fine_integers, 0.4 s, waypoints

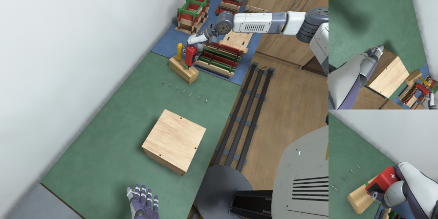R 582 -457 165, 3 11 -99, 99 10 4, 33, tips 29 24 124, 20 75 126, 4 69 124, -12 65 122, -27 68 109. L 438 169 283, 19 -97 -15, -36 -21 91, 30, tips 55 -104 75, 27 -144 97, 4 -154 102, -18 -145 97, -40 -123 85. Base. Camera 376 175 773, 26 -40 -88, -87 -49 -3
58203,-45694,16468,-20637,-22966,-1545,3288,2882,2402,12362,1959,7484,12565,359,6895,12427,-1226,6523,12185,-2748,6803,10891,43815,16916,28309,17335,-1841,4358,3002,5547,-10361,7478,2706,-14358,9662,424,-15368,10206,-1793,-14481,9738,-3971,-12274,8498,0,0,0

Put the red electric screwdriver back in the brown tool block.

58156,-45645,16631,-20623,-22952,-1568,4047,2944,1954,12401,1929,7933,12594,332,7404,12438,-1226,7023,12185,-2748,7303,10891,43787,16957,28327,17330,-1843,4361,3041,5611,-10366,7463,2703,-14366,9702,423,-15284,10176,-1797,-14507,9759,-3955,-12351,8438,2,-9,-1
